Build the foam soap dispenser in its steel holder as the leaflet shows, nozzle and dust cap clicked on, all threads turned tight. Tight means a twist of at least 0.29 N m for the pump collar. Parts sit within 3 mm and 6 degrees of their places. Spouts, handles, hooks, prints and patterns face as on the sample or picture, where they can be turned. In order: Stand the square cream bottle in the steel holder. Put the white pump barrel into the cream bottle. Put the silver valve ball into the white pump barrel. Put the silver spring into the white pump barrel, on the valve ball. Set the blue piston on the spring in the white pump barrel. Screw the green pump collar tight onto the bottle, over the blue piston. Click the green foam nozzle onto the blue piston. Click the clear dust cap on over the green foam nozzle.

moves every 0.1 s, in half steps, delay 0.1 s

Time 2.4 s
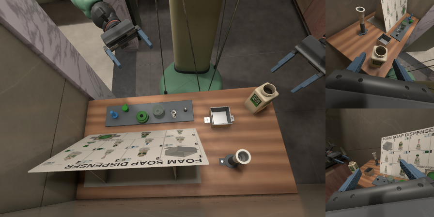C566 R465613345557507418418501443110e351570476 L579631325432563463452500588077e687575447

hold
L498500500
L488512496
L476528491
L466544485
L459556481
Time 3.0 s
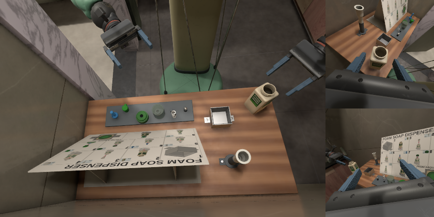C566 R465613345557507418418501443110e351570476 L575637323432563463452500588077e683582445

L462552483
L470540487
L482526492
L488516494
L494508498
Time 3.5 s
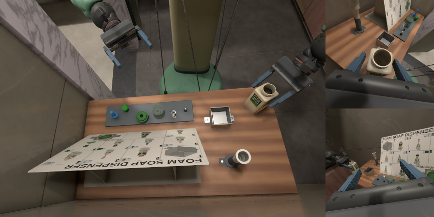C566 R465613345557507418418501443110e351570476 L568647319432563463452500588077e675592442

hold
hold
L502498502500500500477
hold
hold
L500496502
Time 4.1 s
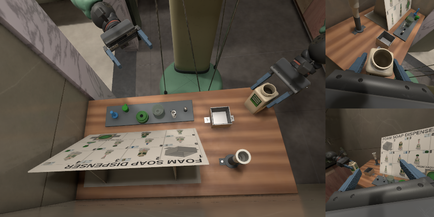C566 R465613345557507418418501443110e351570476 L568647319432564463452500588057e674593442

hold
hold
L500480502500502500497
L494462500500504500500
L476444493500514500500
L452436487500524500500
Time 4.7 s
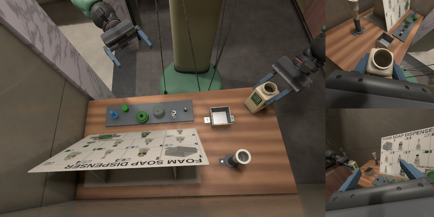C566 R465613345557507418418501443110e351570476 L566643319431564465454500589056e676592438

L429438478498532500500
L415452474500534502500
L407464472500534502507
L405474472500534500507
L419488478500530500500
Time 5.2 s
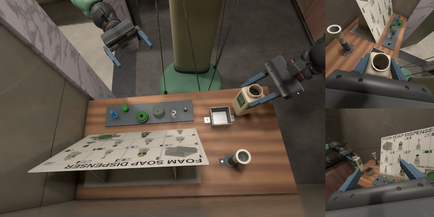C566 R465614345557507418418501443110e351570476 L546631312424563485481500598056e670600411

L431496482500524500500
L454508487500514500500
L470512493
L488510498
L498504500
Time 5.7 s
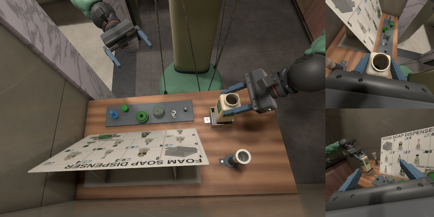C566 R465614345557507418418501443110e351569476 L532632308423564497495500600056e662607400

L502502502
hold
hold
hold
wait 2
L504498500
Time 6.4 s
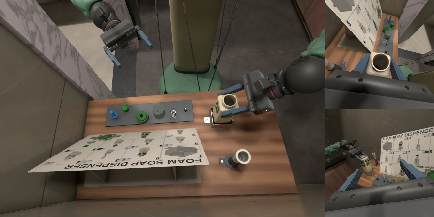C566 R465614345557507418418501443110e351569476 L532633308423564497495500600056e661607400

hold
hold
hold
L502504504498502500500
L500510504498504498500
L500520504500504498500
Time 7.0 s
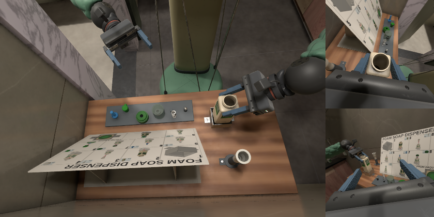C566 R465613345557507418418501443110e351569476 L532634308423564497497500600056e661607400

L502524502
L502526502500502498500
L502524502
L502518502
L504512502500500500500
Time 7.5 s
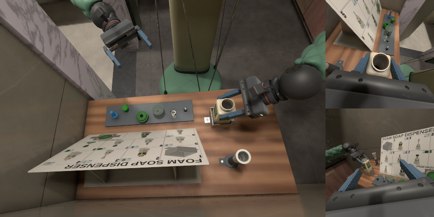C566 R465614345557507418418501443110e351569476 L532641308423564498498500600056e660608400

hold
hold
hold
L502498502500500498516
hold
hold
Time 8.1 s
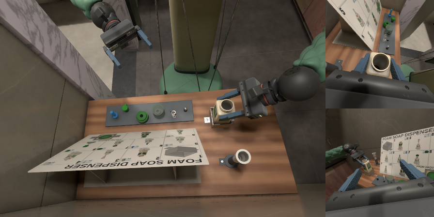C566 R465613345557507418418501443110e351569476 L532642308424564498498500600071e660608401

hold
L504492502
L508480502
L514458496500492502500
L518432488500476502500
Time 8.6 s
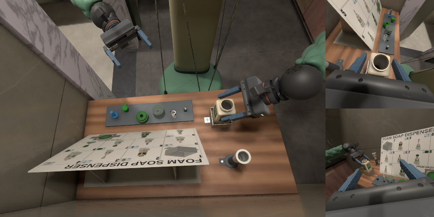C566 R465614345557507418418501443110e351569476 L533638307424564497496500600072e661607401

L527422469498456502490
L543420447498438504500
L552436425498426506500
L554464407498422506500
L545492403496428504500
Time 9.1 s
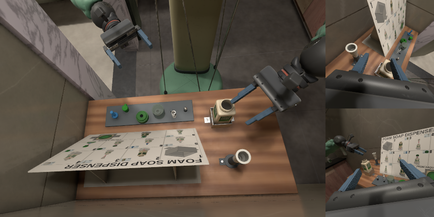C566 R465613345557507418418501443110e351569476 L543621292434562458446500584062e655613413

L528512413496440502500
L512522432498452500500
L501526446498464500500e368558519
L493526458498478500500e370548517
L491522474500490500500e396534513
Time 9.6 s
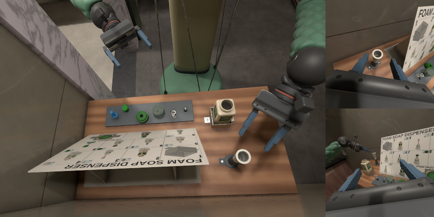C566 R465614345557507418418501443110e351569476 L546626275454560434418500557062e623628420

L496512486500496500500e430522508
L500506496e454514505
Le460512507
hold
hold
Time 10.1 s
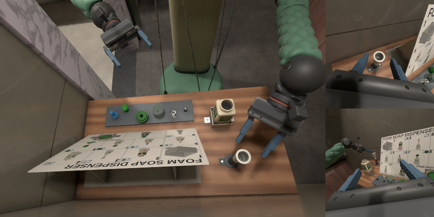C566 R465614345557507418418501443110e352570476 L545628273455560434417500556062e611632422

hold
L494506492e458508499
L488516482e424516498
L483522478e412516496
L485522478e416514496
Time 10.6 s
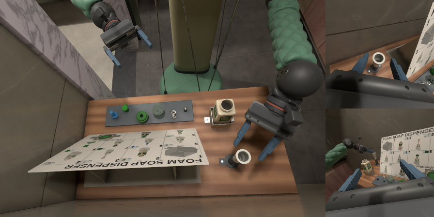C566 R465614345557507418418501443110e352570476 L543632269455560434417500556062e600634422

L490516482e430508496
L494510488e448506495
hold
hold
hold
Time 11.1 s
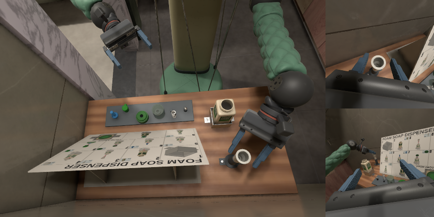C566 R465614345557507418418501443110e352570476 L541634267455560434417500556062e589635422

L502498502500500500475
hold
hold
hold
hold
L502498502500500500495
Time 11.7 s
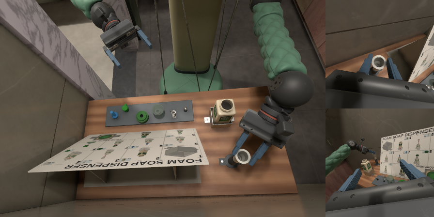C566 R465614345557507418418501443110e352570476 L541634267455560434417500556040e589635422

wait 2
L502480502e464502497
L502460502e438504494
L500434500e416502486
L502418500e417500476
L502418502e445500471
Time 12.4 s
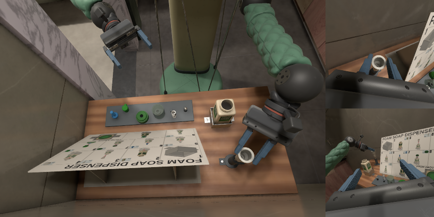C566 R465613345557507418418501443110e352569476 L541623267455560434417500556040e575636419

L502432506e479502475
L501436526500504502500e502502488
L495440548500512502500
L490440574498518500500
L486442590498522500500
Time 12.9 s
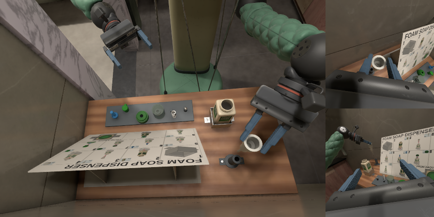C566 R465614345557507418418501443110e352570476 L540606275451560437421500562040e575636419

L485448600500524500500e537498537
L483452604502524500500e541498539
L485464598500522502500e537496543
L486474590500520502500e529494547
L490490570500516500500
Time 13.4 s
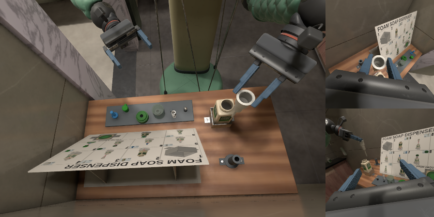C566 R465614345557507418418501443110e352570476 L535596300440560447434500575040e584635431

L493508548500510500500
L497534526
L500552510500502502500
L502568502
L504574502
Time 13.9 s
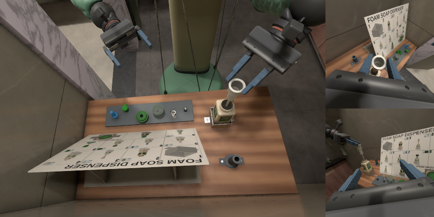C566 R465614345557507418418501443110e352570476 L534605307437560450438500579040e587633443

L504576502
L502568502
L502554502e507494520
L502536502
L504522502
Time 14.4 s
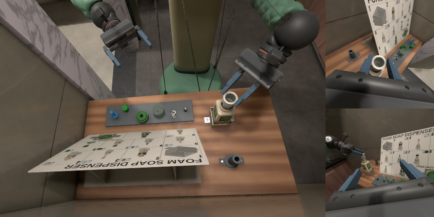C566 R465614345557507418418501443110e352570476 L534622307437560450438500579040e588631451

L502510502
L502502502
hold
hold
L504504502
L506512502
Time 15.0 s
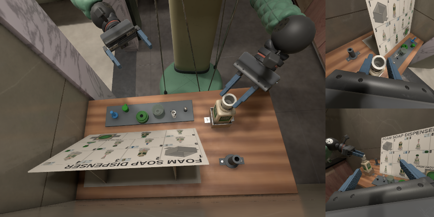C566 R465614345557507418418501443110e352570476 L534623307437560450438500579040e588631452

L504518502
L502520502
L502520502
L502520502
L502518502
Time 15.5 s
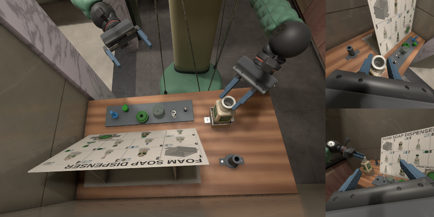C566 R465614345557507418418501443110e352570476 L535629307437560450438500579040e588630454

L502514502
L502508502
hold
hold
hold
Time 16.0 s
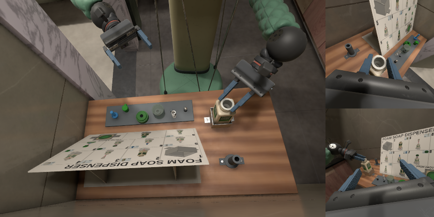C566 R465614345557507418418501443110e352570476 L534632307437560450438500579040e588630454

L502496502500500500513
hold
hold
hold
L502492504
L498484510
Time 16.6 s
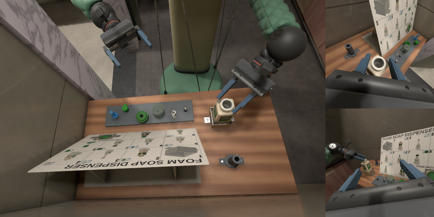C566 R465614345557507418418501443110e352570476 L534631307437560450438500579053e588630454

L485476522
L461476533502498498500
L441492544502496498485
L431522548502496498500e445482553
L437554548502496496500e475480553
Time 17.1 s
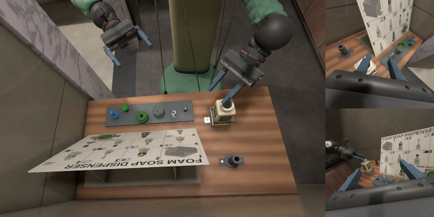C566 R465614345557507418418501443110e352570476 L523630316439561450436500577038e579627463

L443578542504494496500e493480546
L453590533504494498500e503486534
L459588521502496498500e508492518
L464576509502496498500e502498504
L472556499e490502496
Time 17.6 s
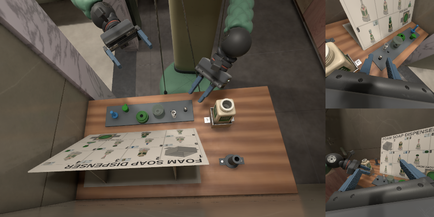C566 R465613345557507418418501443110e352570476 L511651322443564448433500574038e579624470

L480536497
L490516496
L498504498
hold
L504498502
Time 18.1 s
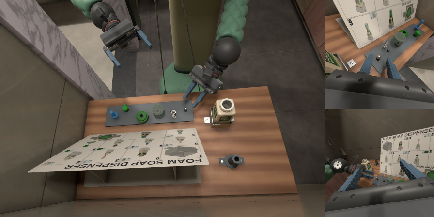C566 R465614345557507418418501443110e352570476 L507657321443564449433500574038e578625469

hold
hold
hold
L494508494e514506484
L486518486e511510476
L484522484e497510476
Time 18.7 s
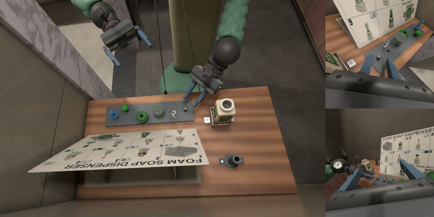C566 R465614345557507418418501443110e352570476 L506658320444565448433500574038e580626466

L484520484e484508482
L486514488e486506484
L490508492
L496504498
hold
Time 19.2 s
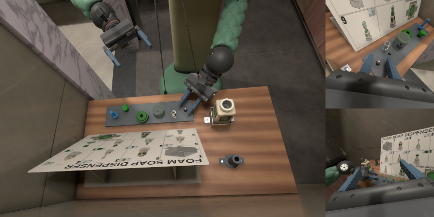C566 R465614345557507418418501443110e352570476 L502662317443564449433500574038e577627463

hold
L504498502500500500472
hold
hold
hold
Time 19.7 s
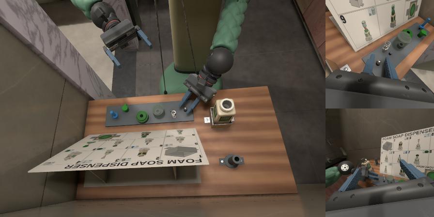C566 R465614345557507418418501443110e352570476 L503663317444565449433500574011e577627463

hold
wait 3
L504482500
L508462498
L520438495500496500500e512502494
L534420491500494500500e520504491
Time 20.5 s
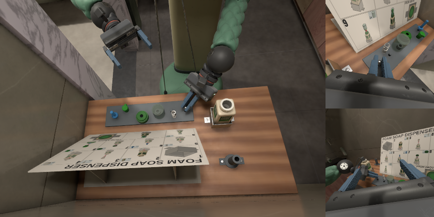C566 R465614345557507418418501443110e352570476 L503658317444565448432500574011e578627463

L548410487500494500500e512504490
L556408485500494500500e504504488
L564410482498494500500e508506484
L570418480500492500500e515508480
L575438478500492500500
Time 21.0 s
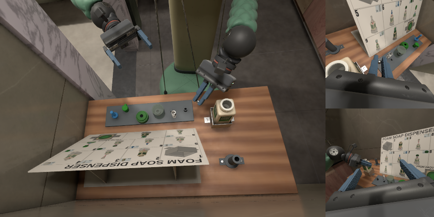C566 R465614345557507418418501443110e352570476 L517635312447565445428500570011e582629459

L579456476500494500500
L570482480500496500500
L554498485e532502489
L536510491e524500497
L520514495e514500502
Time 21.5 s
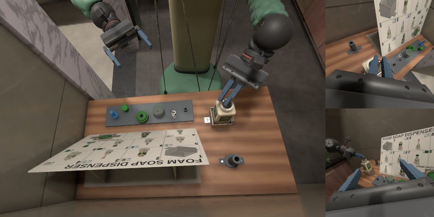C566 R465614345557507418418501443110e352570476 L533629307449565443425500567011e590629455

L508512500e504500504
Le500500502
hold
hold
L502498502500500500510
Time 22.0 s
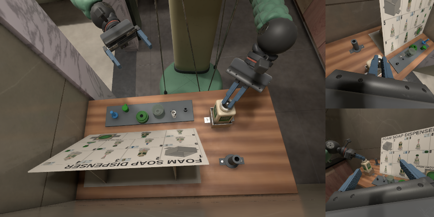C566 R465614345557507418418501443110e352570476 L535631307449565443425500567011e591629455

hold
hold
hold
L500492504
L496482510
L479476525498502502500
